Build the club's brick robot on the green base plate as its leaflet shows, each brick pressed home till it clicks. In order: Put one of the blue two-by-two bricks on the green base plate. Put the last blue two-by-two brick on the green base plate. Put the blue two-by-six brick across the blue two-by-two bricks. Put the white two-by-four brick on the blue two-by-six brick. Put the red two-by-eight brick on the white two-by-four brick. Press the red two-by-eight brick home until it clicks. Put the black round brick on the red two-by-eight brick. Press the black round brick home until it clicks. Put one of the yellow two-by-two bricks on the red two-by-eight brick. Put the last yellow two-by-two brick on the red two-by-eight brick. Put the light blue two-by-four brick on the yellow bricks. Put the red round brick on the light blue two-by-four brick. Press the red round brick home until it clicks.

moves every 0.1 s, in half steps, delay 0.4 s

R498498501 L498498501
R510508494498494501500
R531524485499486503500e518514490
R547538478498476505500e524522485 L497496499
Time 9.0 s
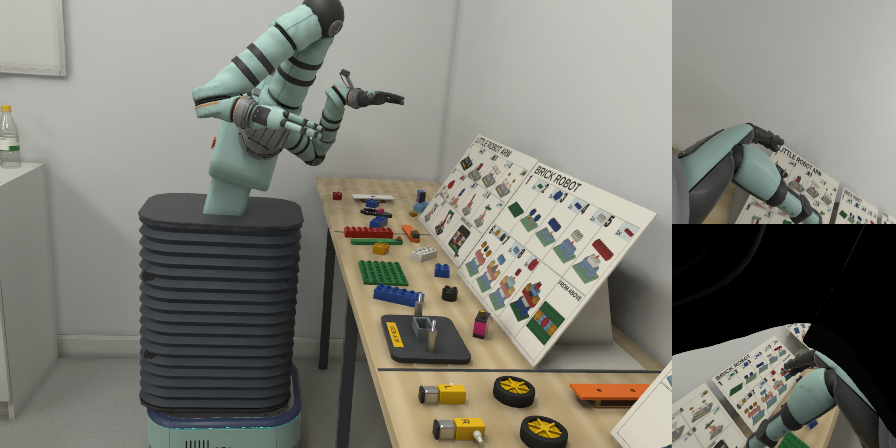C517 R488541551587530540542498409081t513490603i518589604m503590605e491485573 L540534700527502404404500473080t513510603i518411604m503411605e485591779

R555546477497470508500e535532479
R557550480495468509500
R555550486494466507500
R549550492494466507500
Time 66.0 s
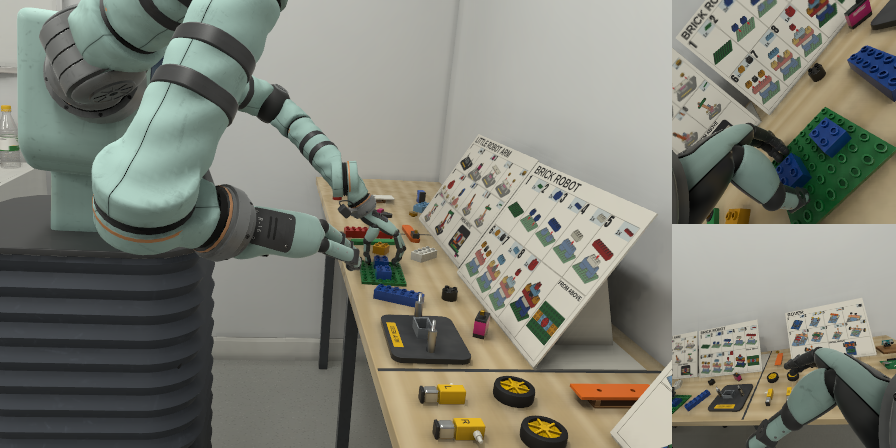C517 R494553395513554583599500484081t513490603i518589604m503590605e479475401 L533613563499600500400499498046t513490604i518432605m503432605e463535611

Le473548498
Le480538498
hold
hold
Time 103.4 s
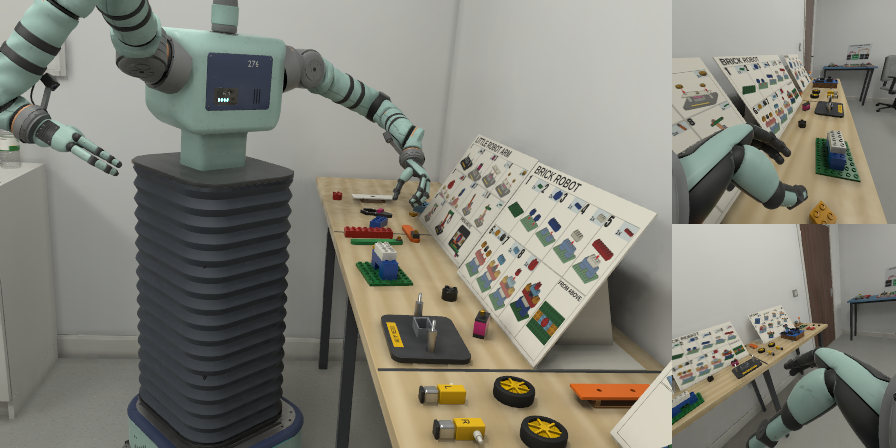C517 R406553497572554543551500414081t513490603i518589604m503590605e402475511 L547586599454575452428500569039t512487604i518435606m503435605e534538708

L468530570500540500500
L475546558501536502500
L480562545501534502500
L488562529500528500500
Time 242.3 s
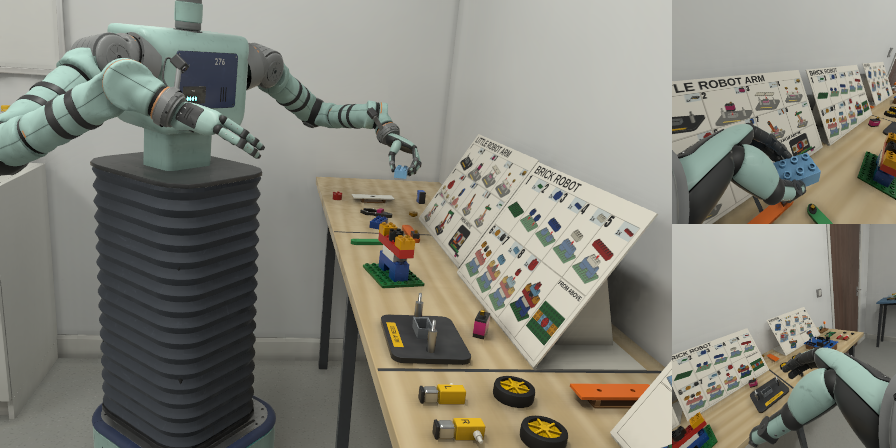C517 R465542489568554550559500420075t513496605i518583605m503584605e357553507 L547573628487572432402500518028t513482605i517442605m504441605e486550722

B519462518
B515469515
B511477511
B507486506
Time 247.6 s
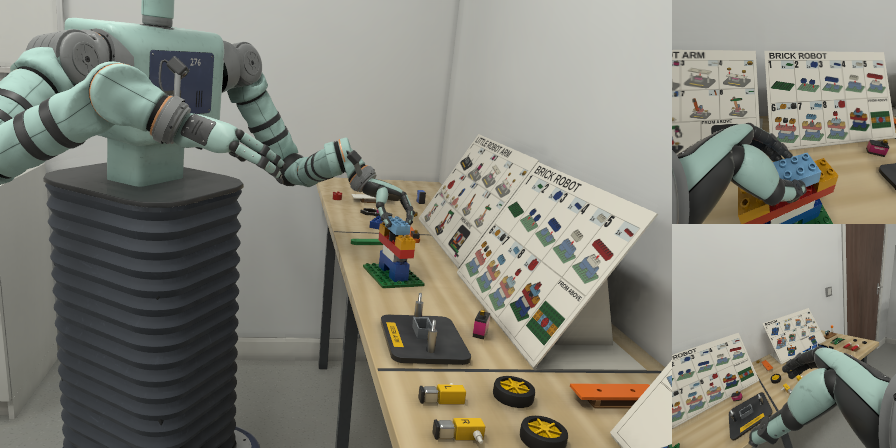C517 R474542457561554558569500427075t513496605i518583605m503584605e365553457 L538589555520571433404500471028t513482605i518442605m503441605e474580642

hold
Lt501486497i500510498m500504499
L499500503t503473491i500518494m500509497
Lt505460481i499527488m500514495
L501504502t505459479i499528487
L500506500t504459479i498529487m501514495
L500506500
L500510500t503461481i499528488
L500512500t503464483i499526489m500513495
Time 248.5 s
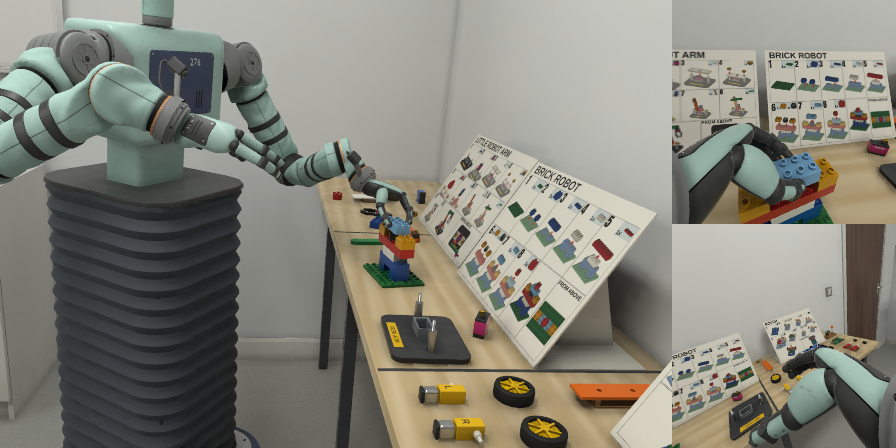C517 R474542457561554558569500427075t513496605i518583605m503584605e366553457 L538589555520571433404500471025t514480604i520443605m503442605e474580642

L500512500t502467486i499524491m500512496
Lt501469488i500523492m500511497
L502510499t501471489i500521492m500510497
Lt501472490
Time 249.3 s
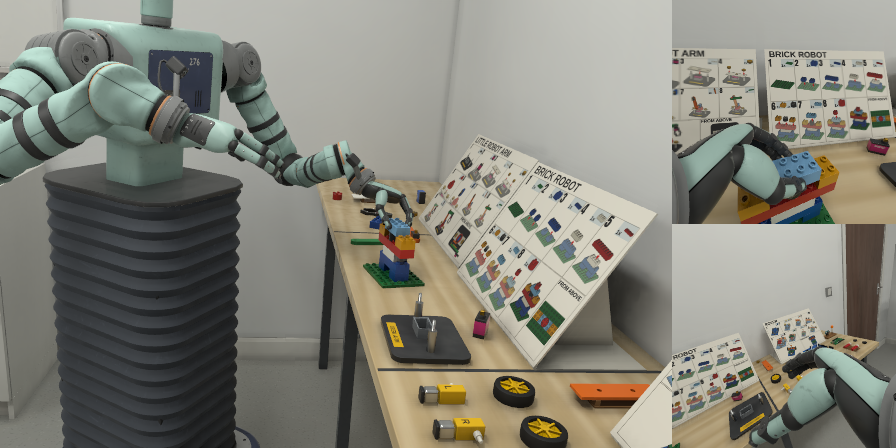C517 R474542457561554558569500427075t513496605i518583605m503584605e366553458 L538590555520571432404500471025t515480604i519442605m504442605e474580642

L500502500t501500500i501500500m501500500
L501500502t501501500i501499500m501499500
L500498500t500501500i501498500m501498500
L498496501t500501500i500498500m500498500
Lt500502500i500497500m500497500
Lt499508500i500492500m500492500
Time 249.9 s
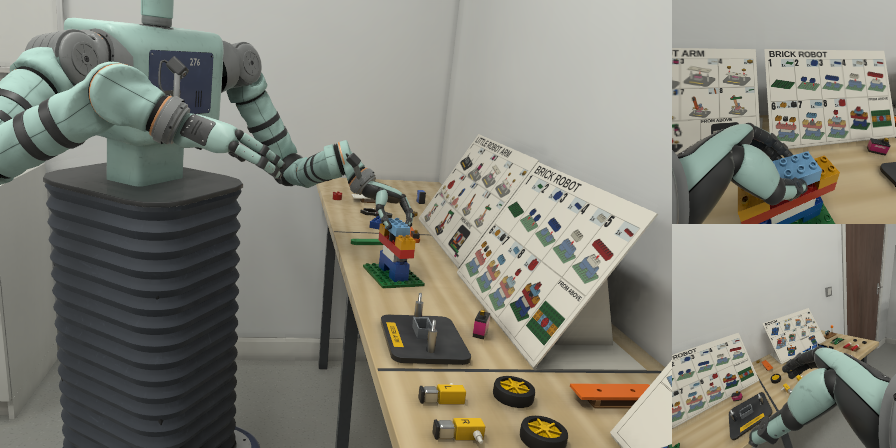C517 R474542457561554558569500427075t513496605i518583605m503584605e366553457 L538590555520571433404500471028t515482605i519442605m504441605e474580642

Lt498508500i499492500m499492500
Lt498506500
Lt498502500
hold
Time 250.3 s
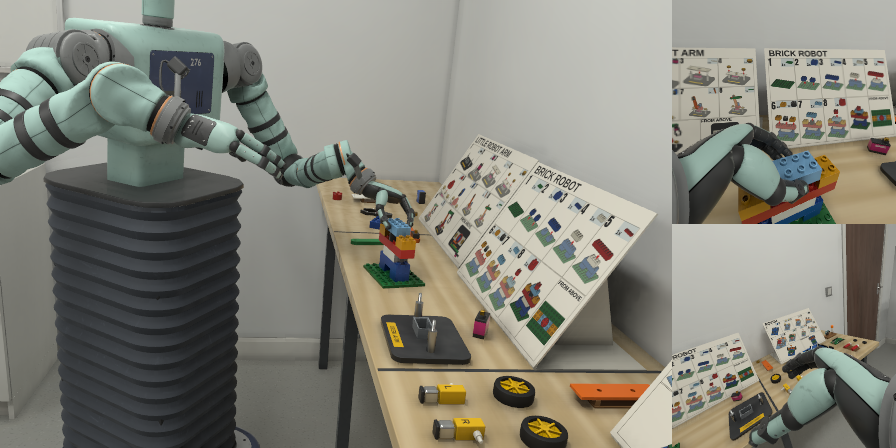C517 R474542457561554558569500427075t513496605i518583605m503584605e366553457 L539590555520571433404500471032t516484605i519439605m504439605e474581642

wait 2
L499470507t500499500e512494502
L499446518500498500500e514492503
L500452552500492500500e497494525
L501466586500488500500e482494551
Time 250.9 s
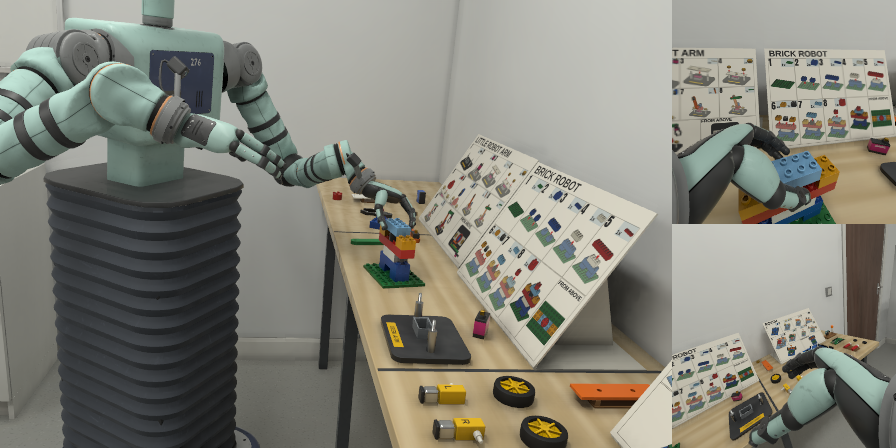C517 R474542457561554558569500427075t513496605i518583605m503584605e365553457 L538590555520571433404500471047t513491605i518432605m503431606e474581642

L501478601500486500500e471492566
L501488606500486500500e465488571
L499494607500484500500e460486571
L501498606500482500500e457482568
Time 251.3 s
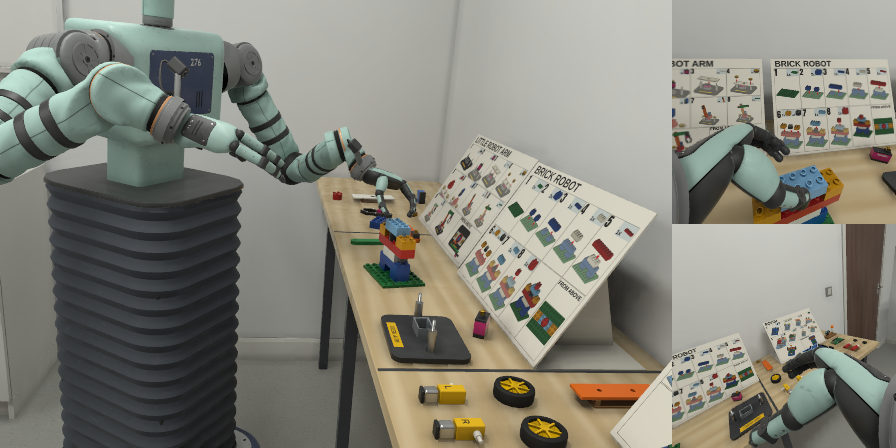C517 R474542456561554558569500427075t513496605i518583605m503584605e365553457 L539582561522571433405500468046t513490605i518432605m503431606e474579644

L500498604502482499500e454480565
L500498604502482499500e452476561
L501500606500482500500e450476558
L501498606499482498500e448474552
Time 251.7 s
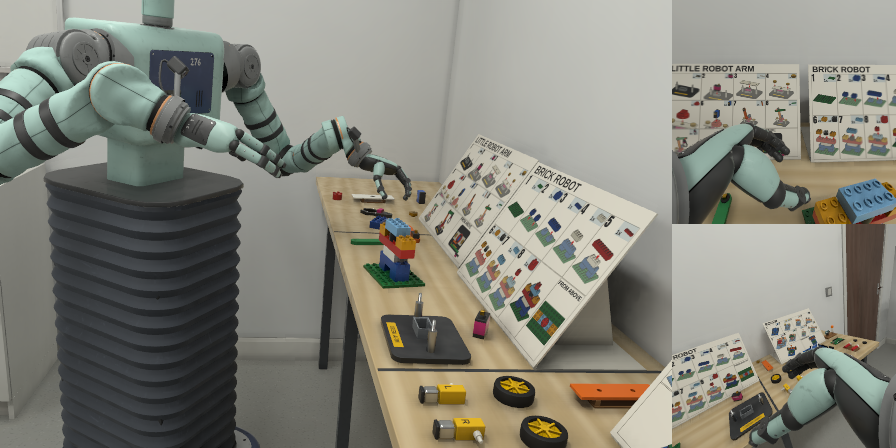C517 R474542457561554558569500427075t513496605i518583605m503584605e365553458 L539579583529571436409499458046t513490605i518432605m503431606e467577660

L498498605500480500500e448474546
L496498604500480500500e447472540
L492500605502480499500e444472537
L490498604502480499500e441474531
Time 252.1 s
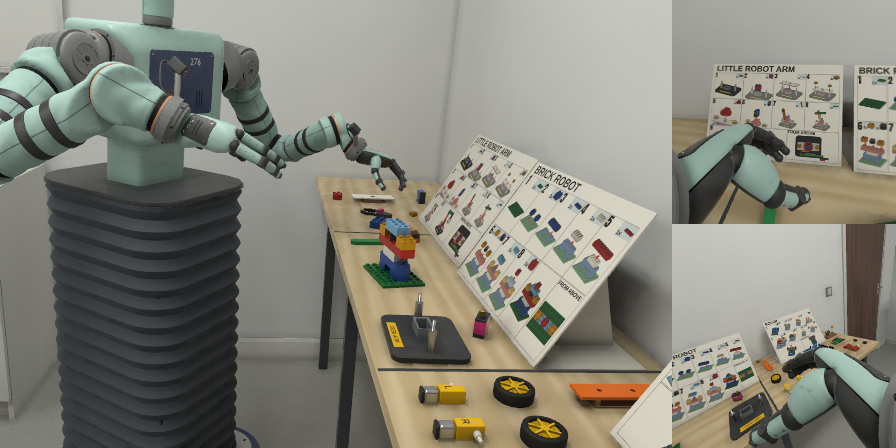C517 R474542457561554558569500427075t513496605i518583605m503584605e366553458 L539579607537571440415499447046t513490605i518432605m503431606e456571674

L484498602500480500500e441474525
L477498601500478500500e438474522
L473498600502478499500
L470498599502480499500
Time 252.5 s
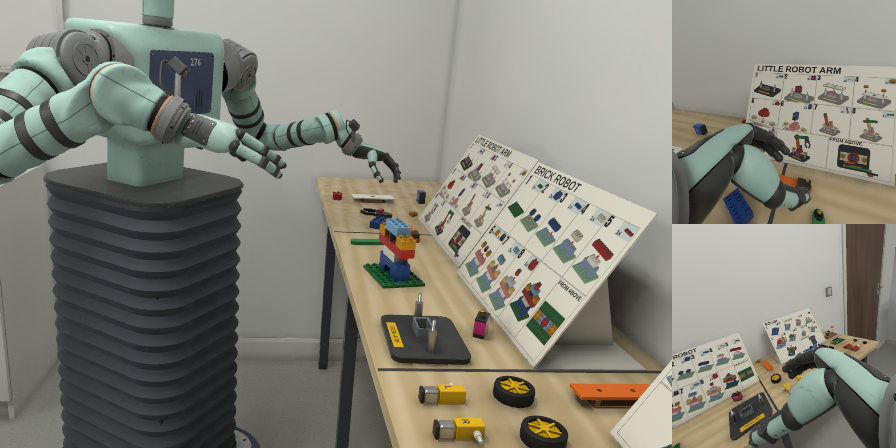C517 R474542457561554558569500427075t513496605i518583605m503584605e366553457 L539579630545571446424499435046t513490605i518432605m503431606e444565684

L465498597500480500500
L460500597500480500500e437474505
L457498594501480497500e438470502
L454498591502480499500
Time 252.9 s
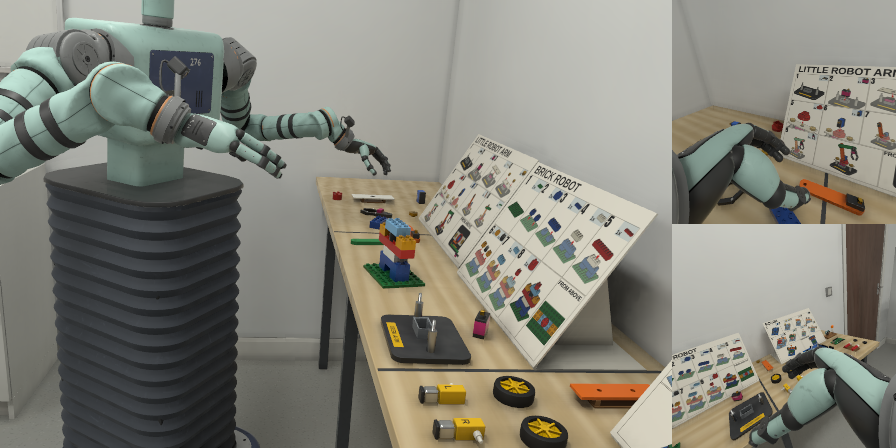C517 R474542457561554558569500427075t513496605i518583605m503584605e366553457 L535579653553571454435500424046t513490605i518432605m503431606e430558689

L452498592500480500500
L452500592500480500500
L451502590500482500500
L453506589500482500500e457488485
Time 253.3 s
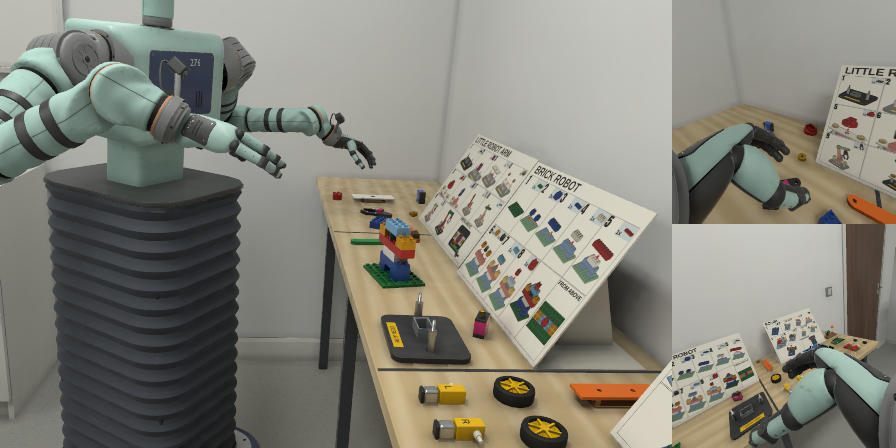C517 R474542457561554558569500427075t513496605i518583605m503584605e366553457 L528579672559571461445499416046t513490605i518432605m503431606e416552690

L453516589502482499500e465504478
L455530584502484499500e474510479
L460548575500484500500
L466562564500484500500
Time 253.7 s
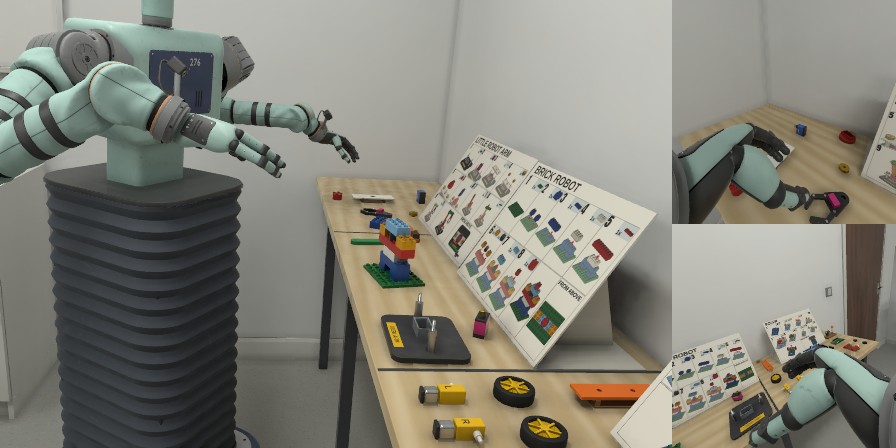C517 R474542457561554558569500427075t513496605i518583605m503584605e366553457 L515579696565571471459500409046t513490605i518432605m503431606e404546689

L476570545500486500500
L485572526500488500500
L494558511501492502500
L499538503501494502500
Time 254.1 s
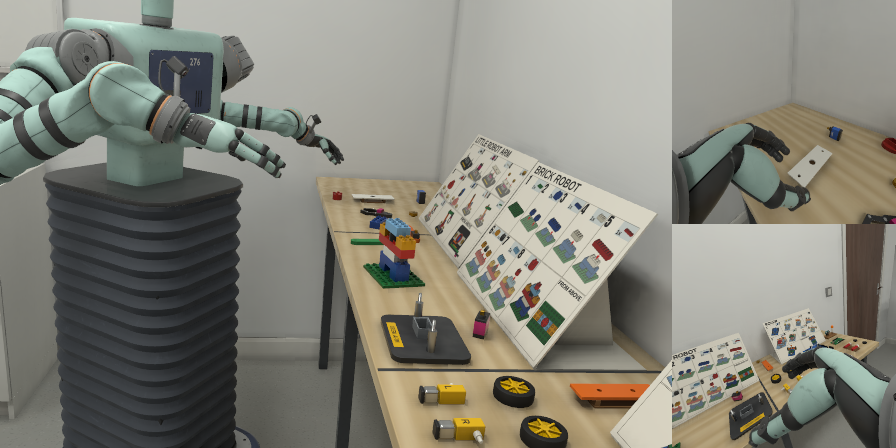C517 R474542457561554558569500427075t513496605i518583605m503584605e366553457 L506586715568570479471500404046t513490605i518432605m503431606e398547685

L500518500
hold
L500498500
hold
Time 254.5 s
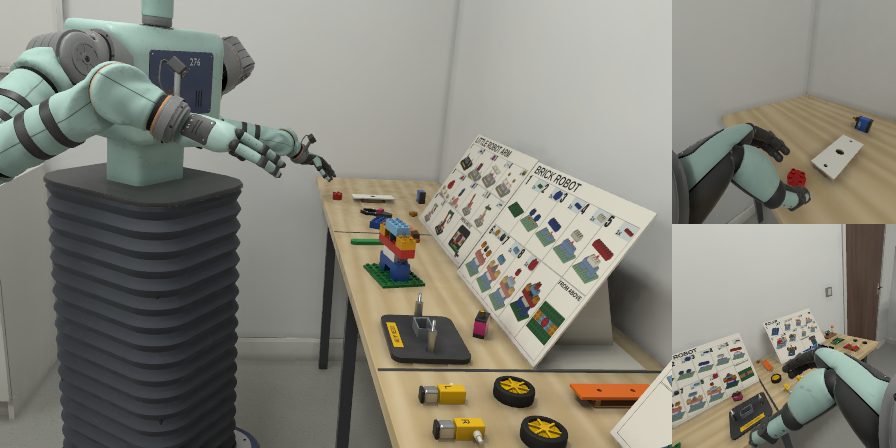C517 R474542457561554558569500427075t513496605i518583605m503584605e366553457 L502602722569570485479500402046t513490605i518432605m503431606e399556679

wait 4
L502498499
hold
hold
hold
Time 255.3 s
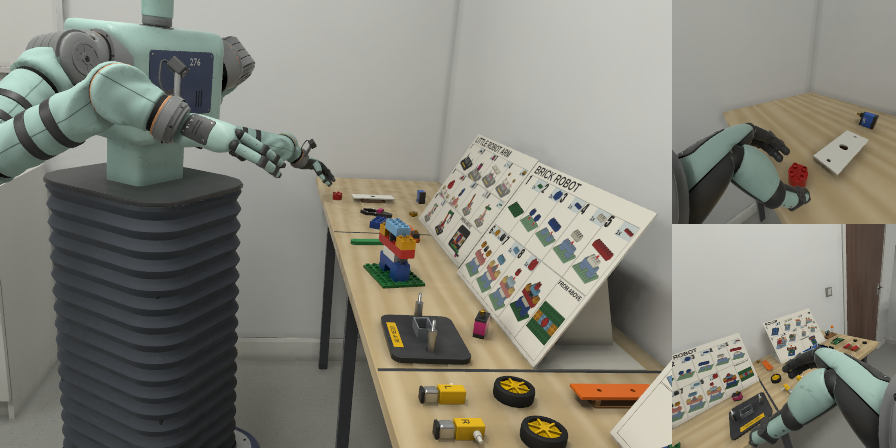C517 R474542457561554558569500427075t513496605i518583605m503584605e366553457 L502604722569571486481500402046t513490605i518432605m503431606e400558678

L515516515
L531536526502498499500
L527540519
L518536506
L510524498500500500500
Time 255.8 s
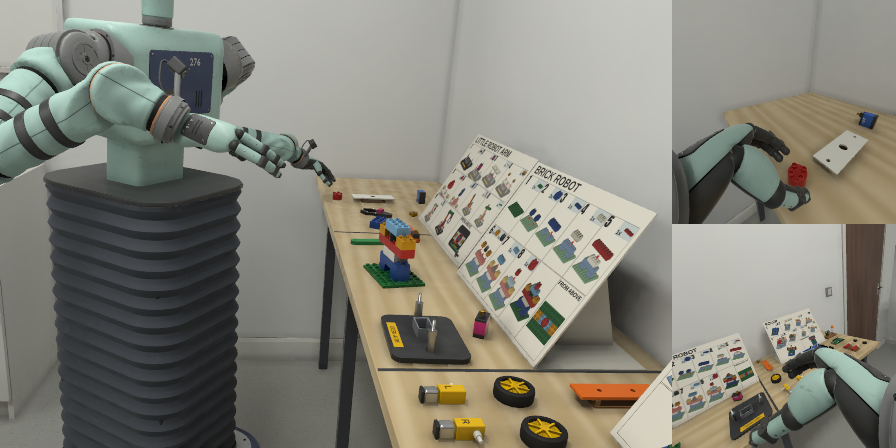C517 R474542457561554558569500427075t513496605i518583605m503584605e366553457 L502604722569571486481500402046t513490605i518432605m503431606e400559678

L506514498
hold
L500500500
Lt500497500i500503500m500503500
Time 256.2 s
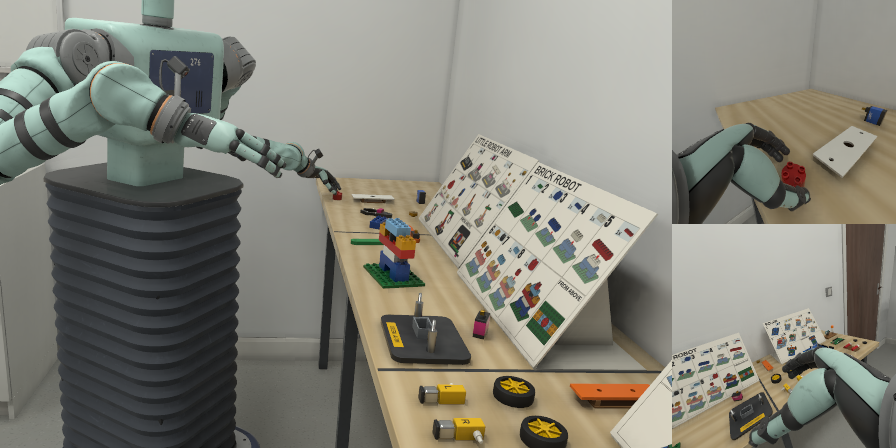C517 R474542457561554558569500427075t513496605i518583605m503584605e366553457 L507612726570570487481500402046t513490605i518432605m503431606e408563678

Lt500495500i500505500m500505500
Lm500505500
Lt500495500i500505500m500505500
Lt499496500i500505500m500505500
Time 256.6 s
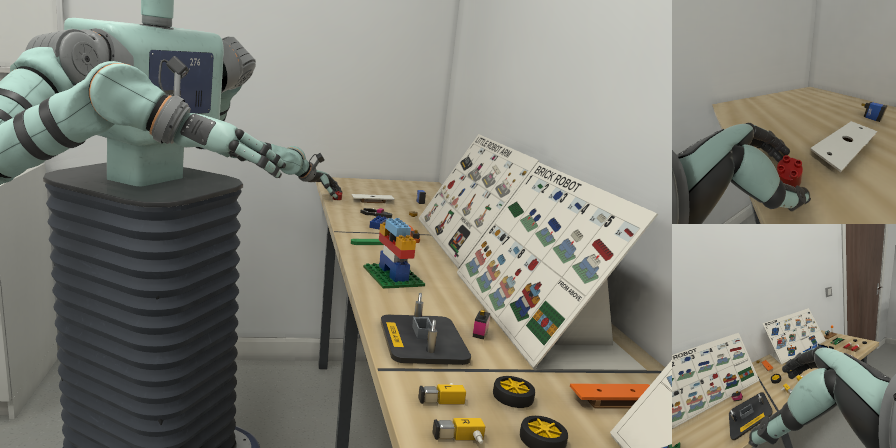C517 R474542457561554558569500427075t513496605i518583605m503584605e366553457 L508615725570570487481500402046t513490605i518432605m503431606e409565677

Lt499496500i500506500m500506500
Lt500495500i500506500m500506500
Lt500495500i500506500m500506500
Lt500499500i500501500m500501500
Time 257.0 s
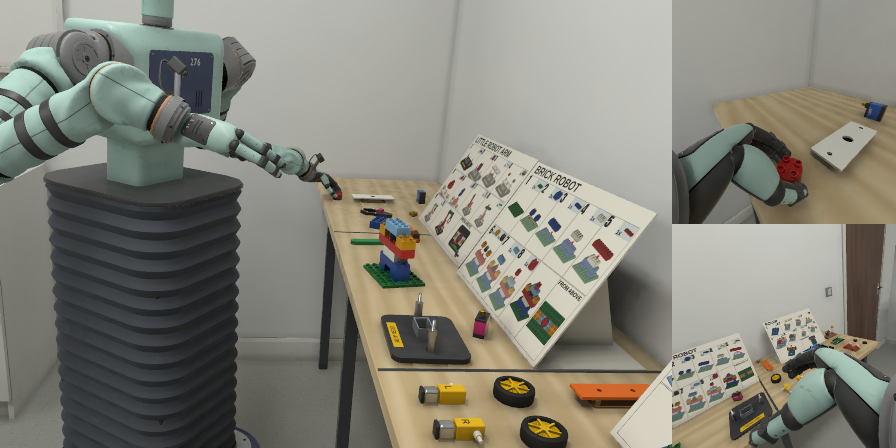C517 R474542457561554558569500427075t513496605i518583605m503584605e366553457 L508615725570570487481500402035t513485605i518437605m503437606e409565677

Lt500494499i499503499m500502499
Lt501489497i499505498m500502498
Li499506498m500503498
Lt501488497i500507498m500505498
Lt500489498m500505499
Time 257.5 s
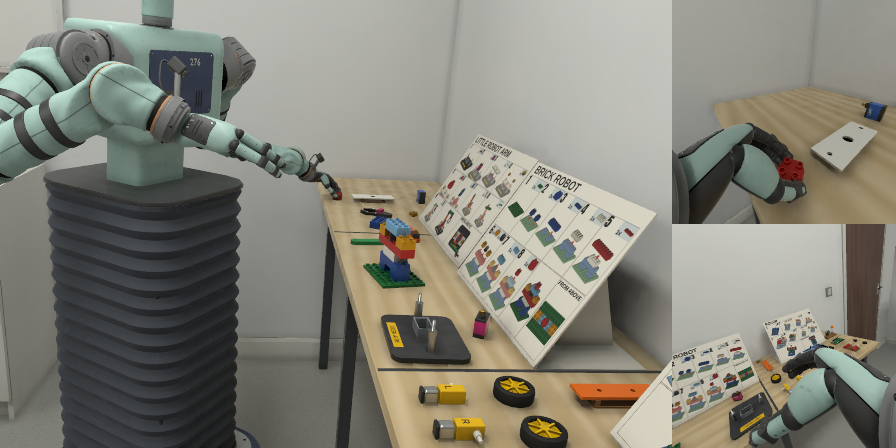C517 R474542457561554558569500427075t513496605i518583605m503584605e366553457 L508615725570570487481500402028t513483605i518443606m503442606e409565677

hold
hold
L502474488500504500500
L504450472500510500500
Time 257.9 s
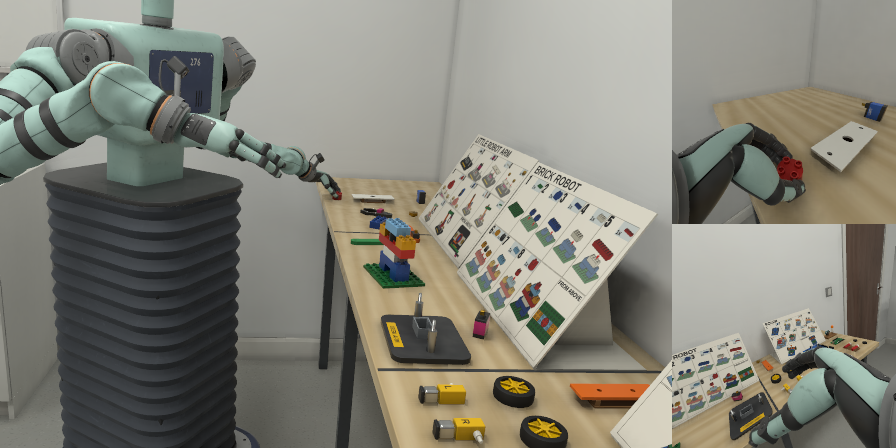C517 R474542457561554558569500427075t513496605i518583605m503584605e366553457 L508615725570570487481500402026t513481604i517442605m503442605e409565677

L509448444500516500500e477468516
L515456418500524500500e477472512
L518464403500528500500e482478510
L518468399500530500500e489480511
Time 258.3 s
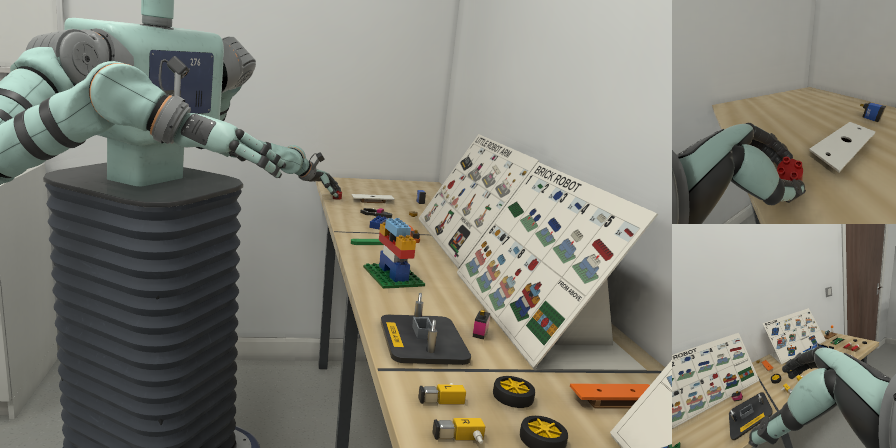C517 R474542457561554558569500427075t513496605i518583605m503584605e366553457 L509613724570570486480500402026t512481605i518443605m503442605e408564678

L520472398498532501500
L520476398497534499500
L518476399497534499500
L518476397498536501500
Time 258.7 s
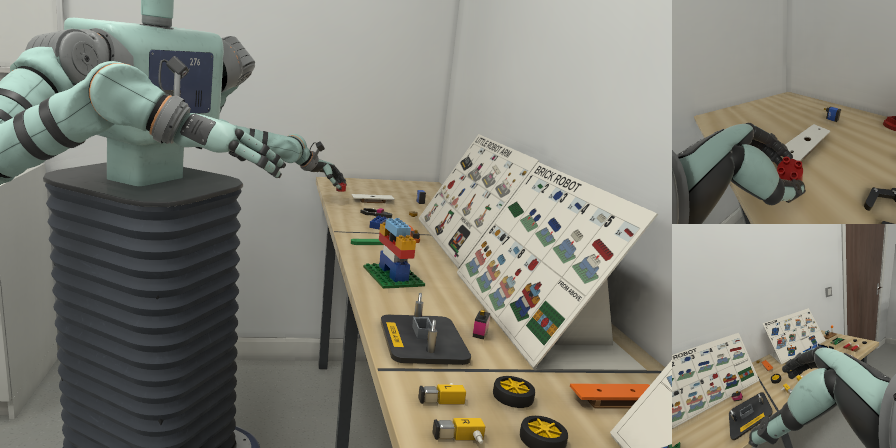C517 R474542457561554558569500427075t513496605i518583605m503584605e366553457 L511603708566571476465501406026t512481605i518443605m503442605e404559680

L520476398500538500500
L520476398500538500500
L520476398498538501500
L520476398498538501500
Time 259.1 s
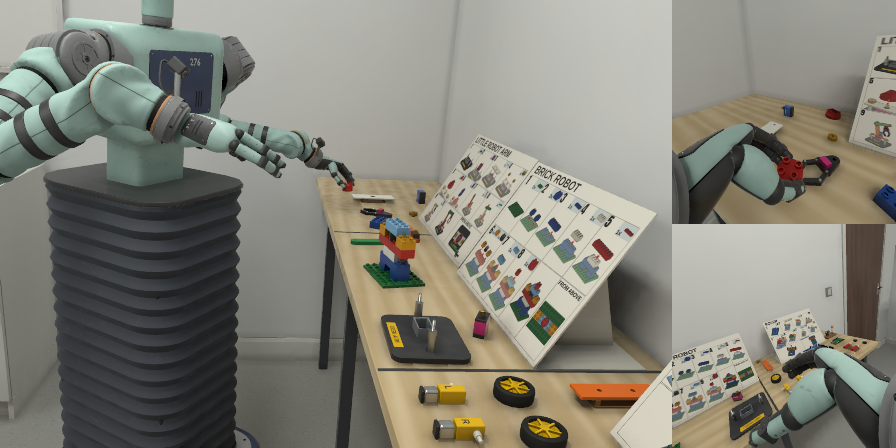C517 R474542457561554558569500427075t513496605i518583605m503584605e366553457 L516598684559571460444501417026t512481605i518443605m503442605e404555683

L520476398498538501500e566478533
L522474397498540501500e577476533
L522474397500540500500e584482525
L522476397499538498500e591482520
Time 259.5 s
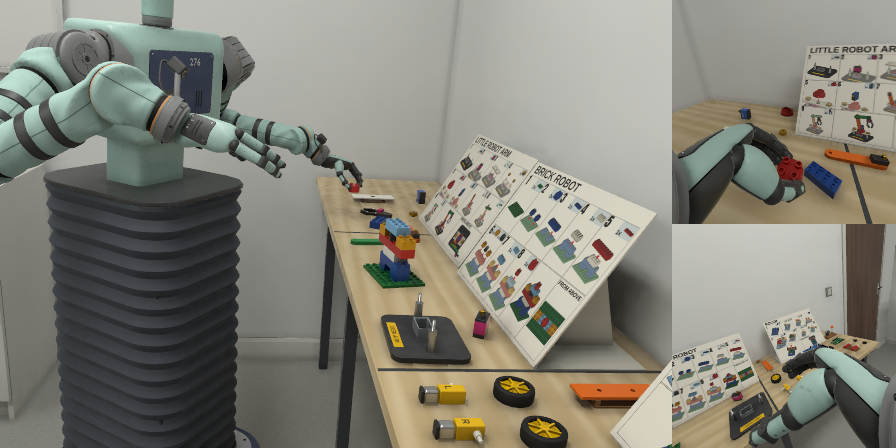C517 R474542457561554558569500427075t513496605i518583605m503584605e366553457 L520593661545571446423501436026t512481605i518443605m503442605e411552689

L520476398497538499500e599480513
L520474398498538501500
L522472397500538500500
L522472397500538500500
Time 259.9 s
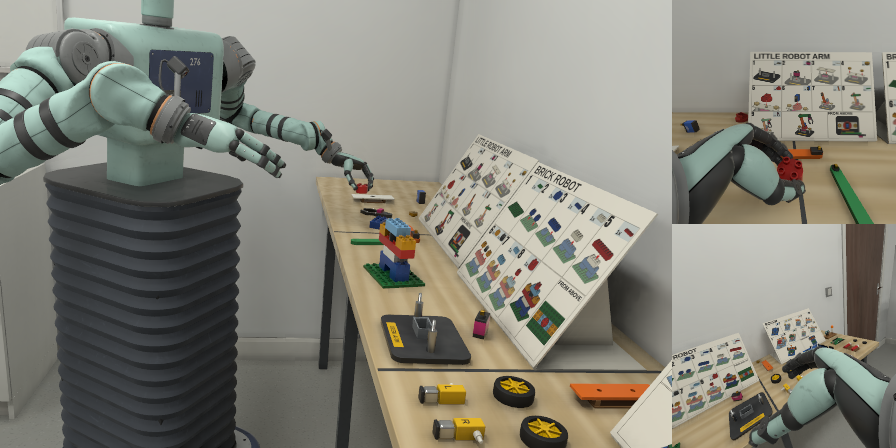C517 R474542457561554558569500427075t513496605i518583605m503584605e366553457 L524588638528571435408500461026t512481605i518443605m503442605e427549694

L521474396500538500500
L522474397500536500500
L520472398500534500500
L520472398500534500500
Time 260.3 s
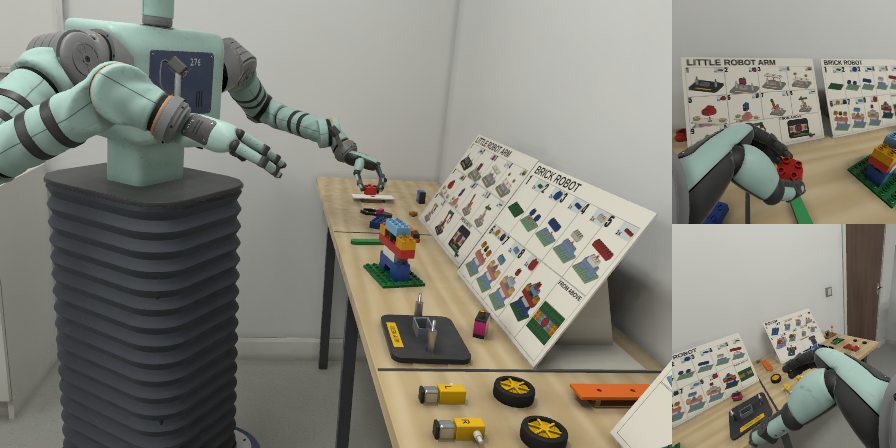C517 R474542457561554558569500427075t513496605i518583605m503584605e366553457 L528583615509571430401500488026t512481605i518443605m503442605e449545695

L522472397500532500500
L522474397500530500500
L521478396497530499500
L520486398497528499500
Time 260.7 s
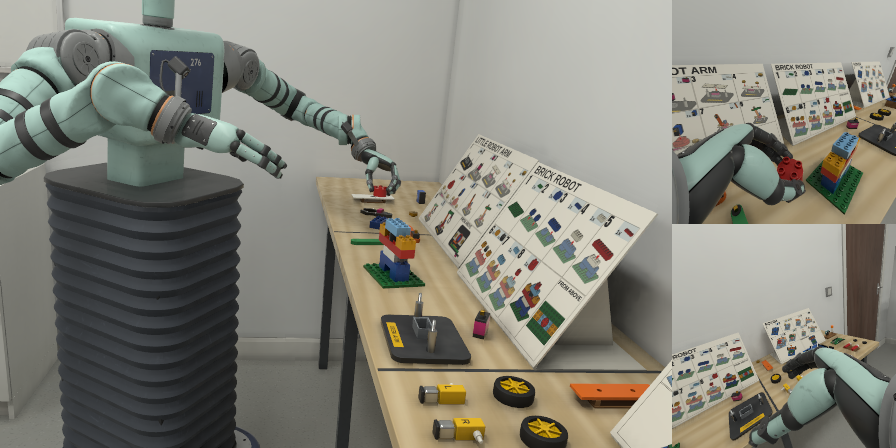C517 R474542457561554558569500427075t513496605i518583605m503584605e366553457 L532579592489571430401500515026t512481605i518443605m503442605e474541688

L516504413500522500500
L512524434500516500500
L505532465499508498500
L501530493
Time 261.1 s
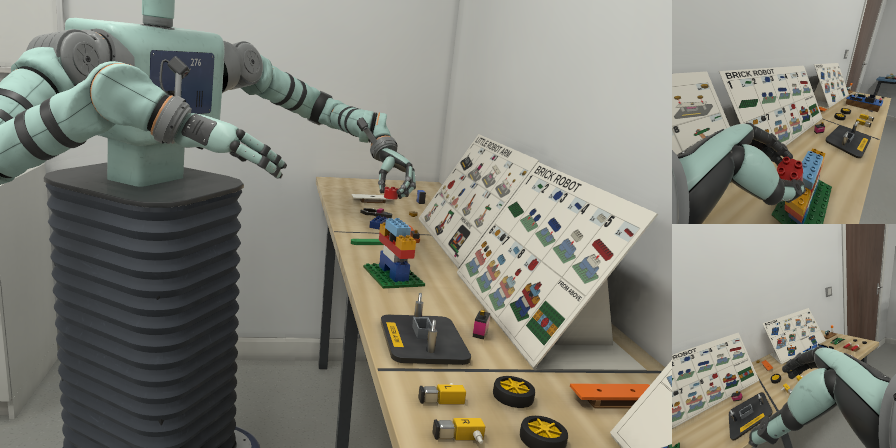C517 R474542457561554558569500427075t513496605i518583605m503584605e366553457 L536574569473570435408500538026t512481605i518443605m503442605e493542672

L501518502
hold
hold
hold
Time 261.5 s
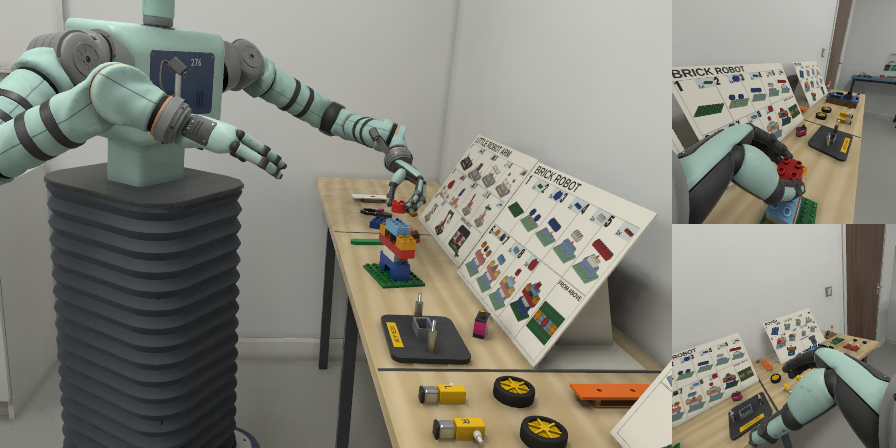C517 R474542457561554558569500427075t513496605i518583605m503584605e365553457 L539579554464570439413500550026t512481605i518443605m503442605e500547659

hold
hold
hold
hold
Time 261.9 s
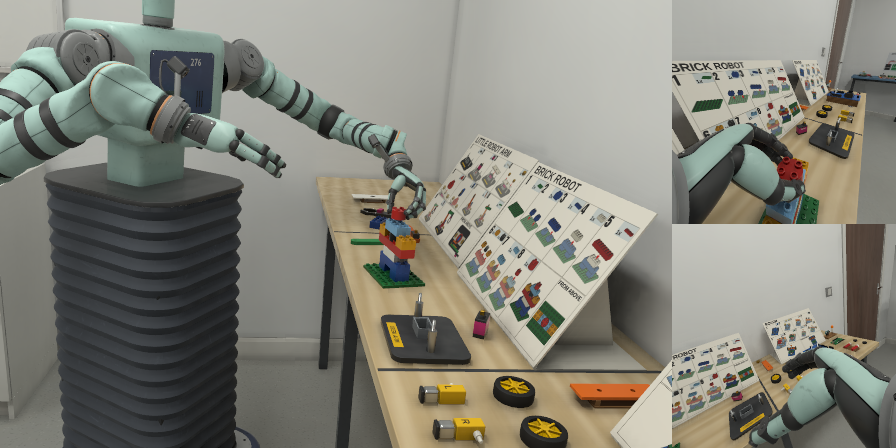C517 R474542457561554558569500427075t513496605i518583605m503584605e365553457 L539582554465570438413500550026t512481605i518443605m503442605e499549658

hold
hold
hold
L496496502
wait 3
L497502503503500497500
L497506503507498495500
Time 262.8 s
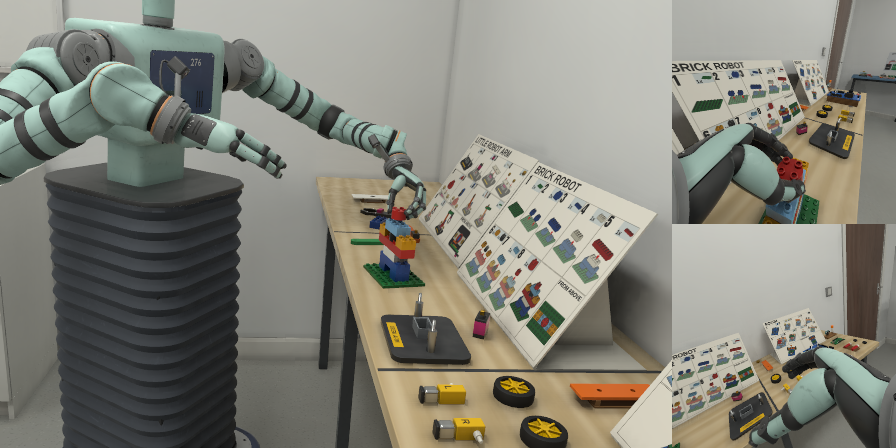C517 R474542457561554558569500427075t513496605i518583605m503584605e365553457 L539582554465570438413500550026t512481605i518443605m503442605e499549658

L499506503
L498504501502500499500
L498502501
L498500501
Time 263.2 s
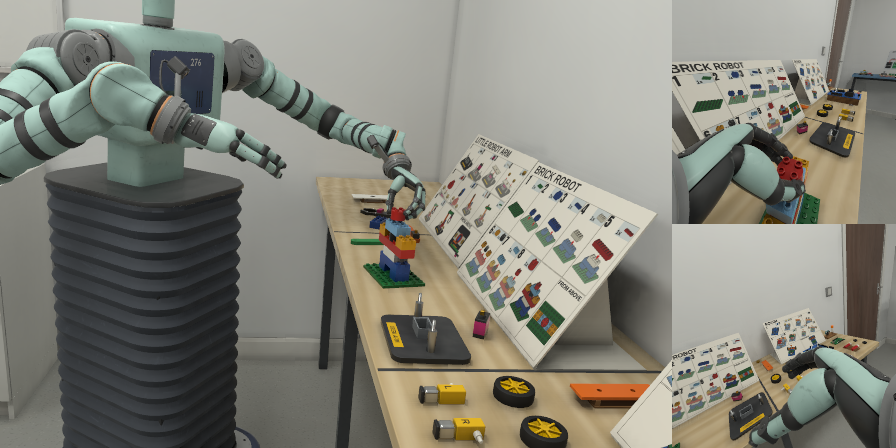C517 R474542457561554558569500427075t513496605i518583605m503584605e365553457 L539582554466572440413501549026t512481605i518443605m503442605e499549658

hold
hold
hold
Lt500494499i500503499m500503499
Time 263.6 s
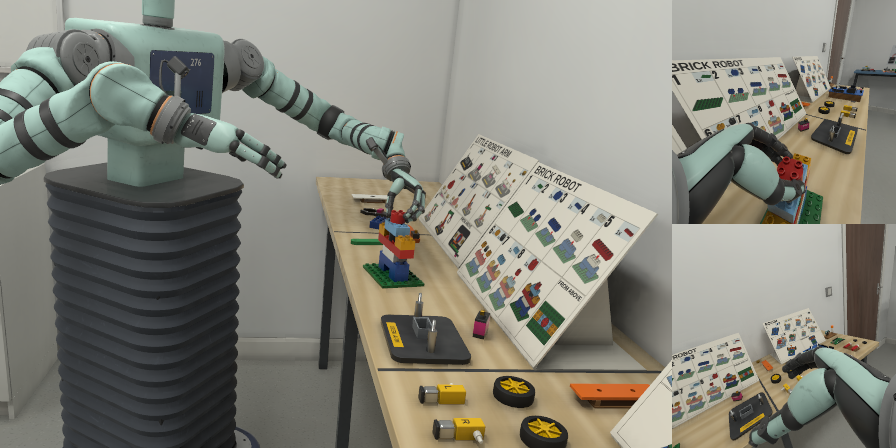C517 R474542457561554558569500427075t513496605i518583605m503584605e365553457 L539584554467573441413500549026t512481605i518443605m503442605e499549658

Lt500499500i500500501m500501500
Lt500501500i500499500m500499500
Lt500502500i500498500m500498500
Lt500502500i500498500m500497500
Lt500503500i500497500m500497500
Lt500505500i500494500m500494500
Lt500503500
hold
L499498503
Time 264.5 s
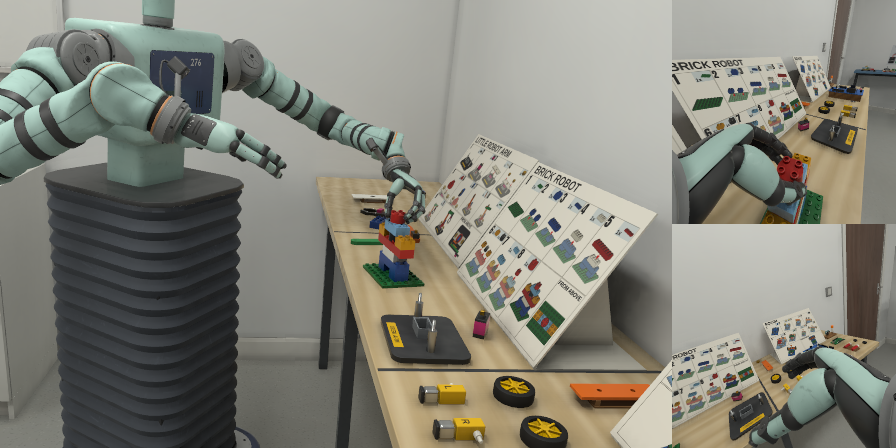C517 R474542457561554558569500427075t513496605i518583605m503584605e365553457 L539584554467573441413500549031t513484605i518440605m503439606e499549658

L499492503498500501500
L499480503494500502500
L498470501493500503500
L498470501493500505500
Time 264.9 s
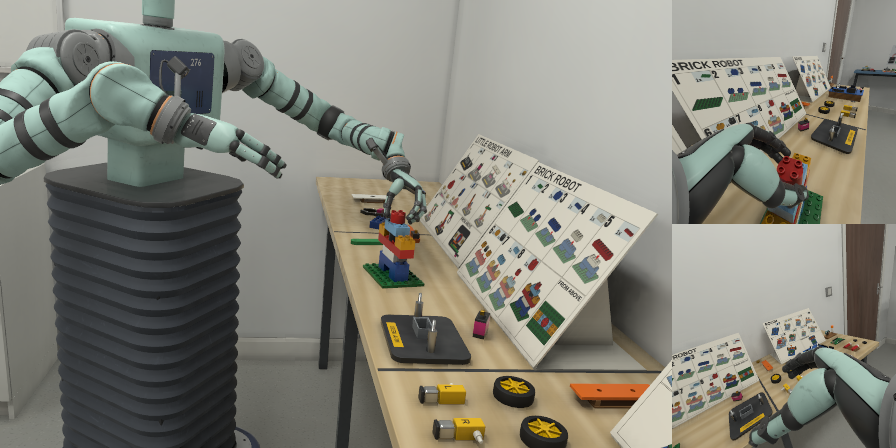C517 R474542457561554558569500427075t513496605i518583605m503584605e365553457 L539584554467573441413500549040t512487605i518435605m503434606e499549658

L496476502495500504500t500493500i500505500m500506500
L493488499496500502500
Li500505500
L497496499t500495500i500505500m500506500
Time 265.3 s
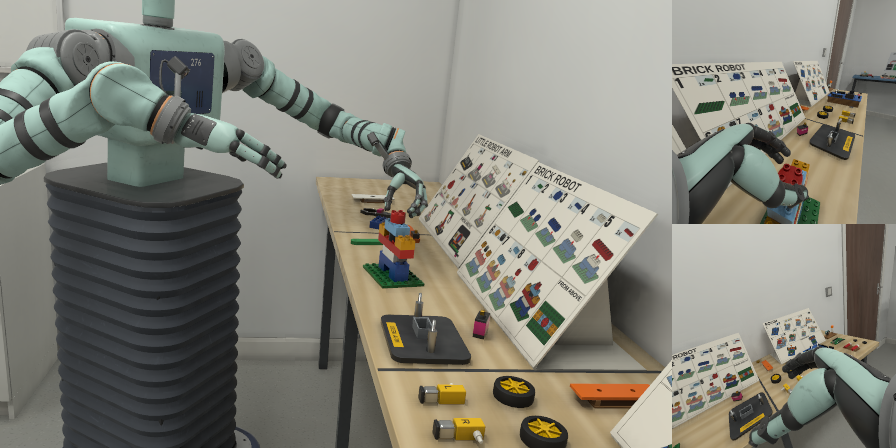C517 R474542457561554558569500427075t513496605i518583605m503584605e365553457 L539580554465570438413500549040t512487605i518435605m503434606e499548659

Lt500495500i500505500m500506500
L498498501t500495500i500505500m500506500
Lt500495500i500505500m500506500
Lt500495500i500505500m500506500
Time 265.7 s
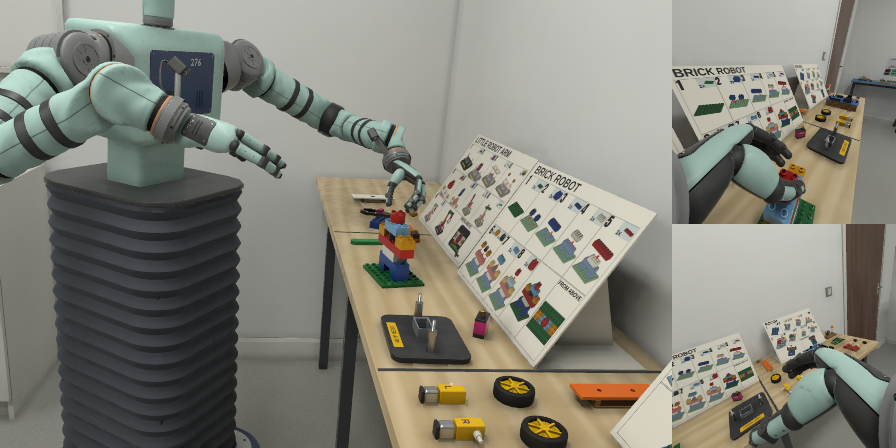C517 R474542457561554558569500427075t513496605i518583605m503584605e365553457 L538578554464568436413500549028t513481605i518440605m503440606e499548659

Lt500495500i500505500m500506500
Lt500495500i500505500m500506500
L498500501t500495500i500506500m500506500
L498506501t500495500i500506500m500506500
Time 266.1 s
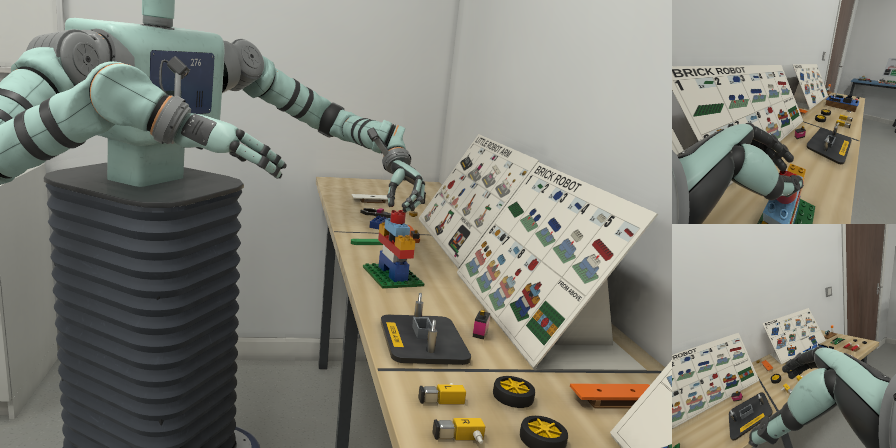C517 R474542457561554558569500427075t513496605i518583605m503584605e365553457 L538578554464568436413500549016t513475605i518446605m503447606e499548659

L496512502t500494500i500506500m500505500
L496514502t500494500i500506500
L500512500t500494498i499505499m500501500
L500514500t502481492i498513494m500504498
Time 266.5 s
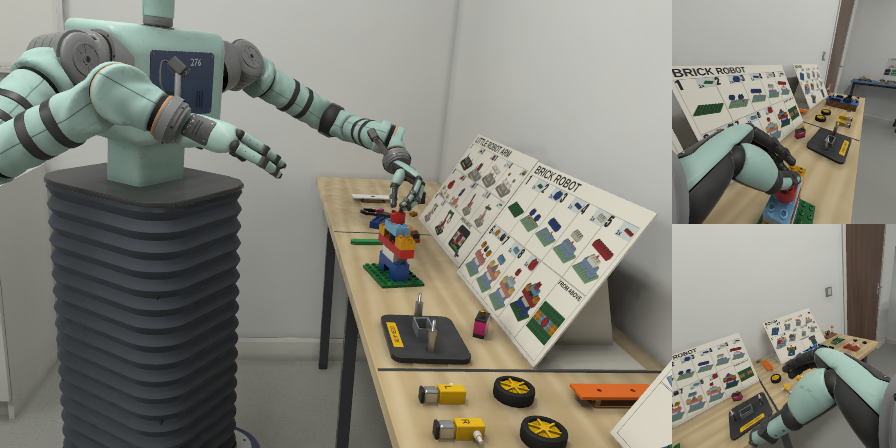C517 R474542457561554558569500427075t513496605i518583605m503584605e365553457 L538578554464568436413500549004t513470605i518452606m503455606e499548659

L498514501t501488496i499508497m500501500
L497514499t501488495i500507497
L497514499t501494498i501501499m500497502
Lt500497499i500499500m500495503
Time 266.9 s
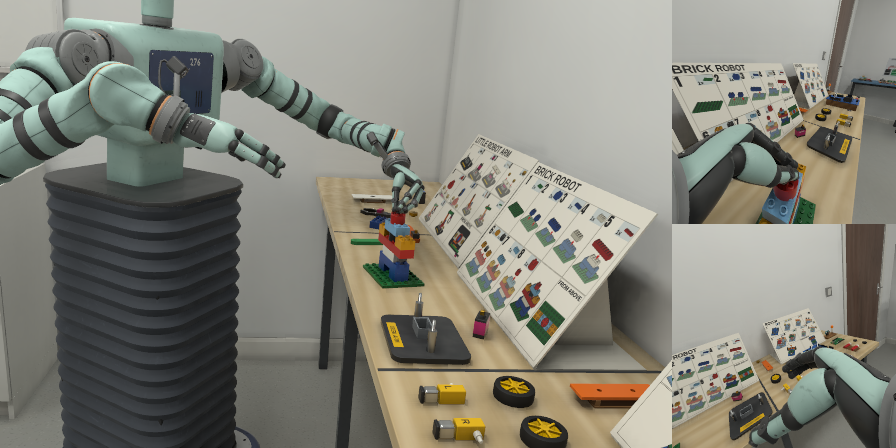C517 R474542457561554558569500427075t513496605i518583605m503584605e365553457 L538580554465568436413501549000t513466605i518458605m504461604e499549659

Lt500497499
Li500499500
Lt500495498
hold
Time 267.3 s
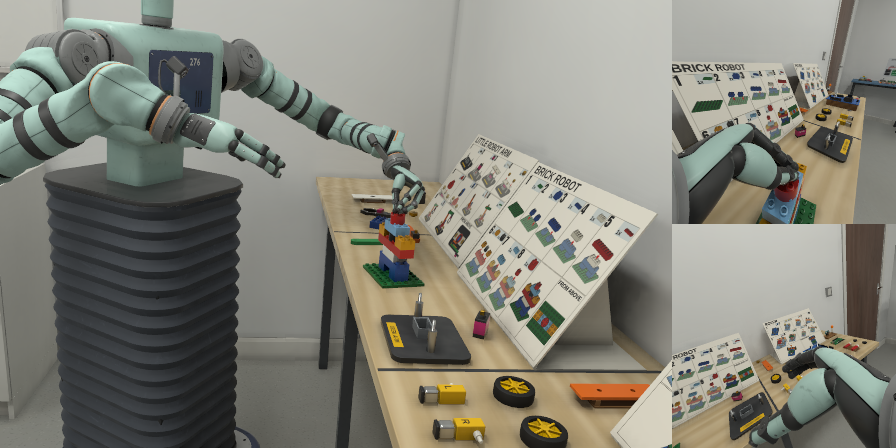C517 R474542457561554558569500427075t513496605i518583605m503584605e366553457 L538581553465568436413501549000t512466605i518460605m504464602e499549658

hold
Lm499496503
hold
L498508501
L498498501t499495498m499498503
L499486503
L498476501m500496502
L498476501t500496499i501499500m500497501
hold
L496494502
